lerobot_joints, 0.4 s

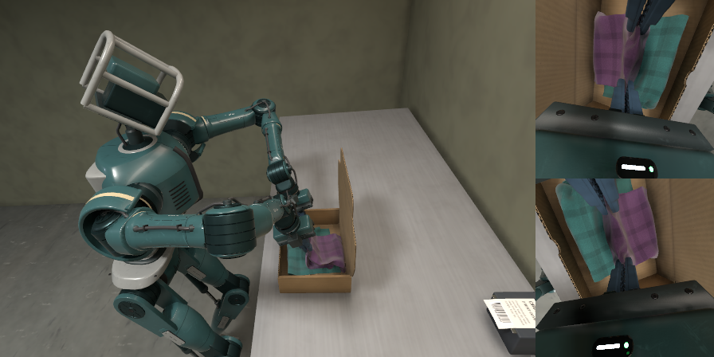R joints 108 21 -126 112 70 -46 8, 458 -37 92, 35 20 -92, 93 -1 36, 4. L joints 91 32 -106 113 63 -62 -4, 458 53 89, 35 -19 -92, -93 2 -36, 4. Torso joints 385. Base. Camera 473 -742 828, -12 82 -56, 99 7 -11
{"right_j1.pos": 108.4, "right_j2.pos": 21.5, "right_j3.pos": -125.9, "right_j4.pos": 111.8, "right_j5.pos": 70.1, "right_j6.pos": -46.1, "right_j7.pos": 8.2, "right_grip.pos": 3, "left_j1.pos": 90.7, "left_j2.pos": 32.1, "left_j3.pos": -106.1, "left_j4.pos": 113.2, "left_j5.pos": 62.9, "left_j6.pos": -62.2, "left_j7.pos": -3.7, "left_grip.pos": 3, "t1.pos": 384.6, "forward.pos": 0.0, "left.pos": 0.0, "turn_left.pos": 0.0}

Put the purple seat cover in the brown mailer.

{"right_j1.pos": 104.5, "right_j2.pos": 20.8, "right_j3.pos": -127.0, "right_j4.pos": 113.0, "right_j5.pos": 69.6, "right_j6.pos": -45.5, "right_j7.pos": 10.1, "right_grip.pos": 0, "left_j1.pos": 86.9, "left_j2.pos": 32.0, "left_j3.pos": -107.6, "left_j4.pos": 114.5, "left_j5.pos": 62.6, "left_j6.pos": -61.5, "left_j7.pos": -1.7, "left_grip.pos": 0, "t1.pos": 384.7, "forward.pos": 0.2, "left.pos": 0.0, "turn_left.pos": 0.0}
